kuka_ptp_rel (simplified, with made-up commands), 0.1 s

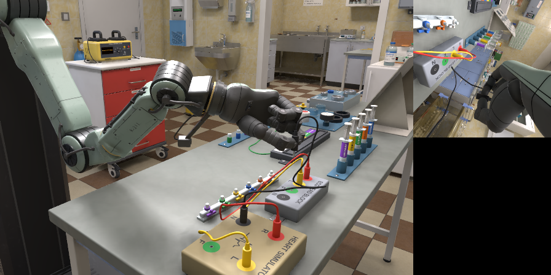R joints -10 27 104 36 -65 -105, 770 222 159, 93 7 -36, -8 100 0, 0, tips 23 46 127, 25 71 129, 8 54 76, -13 52 68. Torso joints 498. Base. Camera 1053 -318 375, -66 68 -33, 72 70 1

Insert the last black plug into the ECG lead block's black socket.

PTP_REL {A1 -0.81, A2 0.01, A3 -0.69, A4 -3.06, A5 2.16, A6 2.56}
GRIP(0.3)
